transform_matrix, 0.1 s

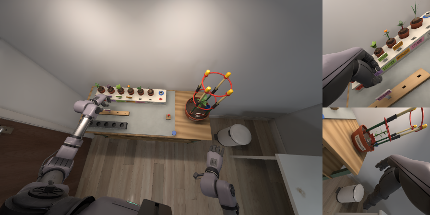R 281 -314 171, 24 -51 -83, 97 11 21, 96, tips 15 -12 123, 26 105 124, 5 106 125, -16 106 122, -40 102 103. L 478 506 153, 9 -5 -99, -99 -6 -9, 14, tips 15 -32 124, 22 -61 125, 5 -62 125, -11 -40 66, -27 -38 59. Base. Camera 217 14 924, 39 9 -92, 23 -97 0
right matrix: 0.017 0.971 0.239 0.281 0.855 0.110 -0.507 -0.314 -0.519 0.213 -0.828 0.171; gripper: 0.096; thumb: 0.015 -0.012 0.123; index: 0.026 0.105 0.124; middle: 0.005 0.106 0.125; ring: -0.016 0.106 0.122; little: -0.040 0.102 0.103
left matrix: 0.058 -0.994 0.090 0.478 -0.997 -0.062 -0.045 0.506 0.051 -0.087 -0.995 0.153; gripper: 0.014; thumb: 0.015 -0.032 0.124; index: 0.022 -0.061 0.125; middle: 0.005 -0.062 0.125; ring: -0.011 -0.040 0.066; little: -0.027 -0.038 0.059
base: 0.000 0.000 0.000

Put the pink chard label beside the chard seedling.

right matrix: 0.017 0.971 0.239 0.281 0.854 0.110 -0.508 -0.314 -0.520 0.213 -0.827 0.171
left matrix: 0.067 -0.995 0.073 0.449 -0.998 -0.069 -0.013 0.534 0.018 -0.072 -0.997 0.132; gripper: 0.015; thumb: 0.015 -0.032 0.125; index: 0.022 -0.062 0.125
